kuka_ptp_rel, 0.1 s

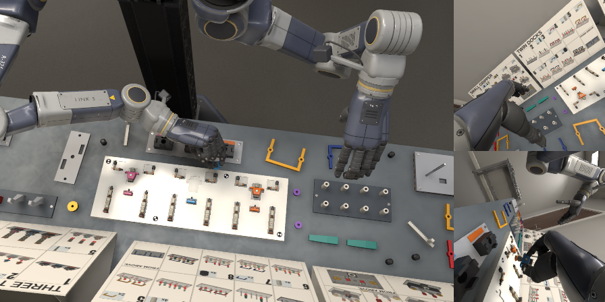R joints -5 81 -121 106 -19 -44 72, 314 228 95, 55 45 -70, -20 89 41, 7, tips 15 32 124, 15 62 125, 6 45 63, -10 42 56, -22 42 51. L joints 93 65 -29 106 77 -115 -8, 309 481 280, 0 0 -100, -100 0 0, 96, tips 15 12 123, 21 -106 124, 4 -106 125, -13 -107 122, -28 -104 102. Torso joints 595. Base. Camera 628 273 1006, -36 -2 -93, -12 99 2

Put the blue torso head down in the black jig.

R: PTP_REL {A1 -3.42, A2 2.30, A3 -0.46, A4 1.44, A5 6.54, A6 -4.79, A7 -2.64}
R: GRIP(0.0)
L: PTP_REL {A1 0.02, A2 -0.09, A3 -0.04, A4 0.01, A5 -0.06, A6 0.04, A7 -0.07}
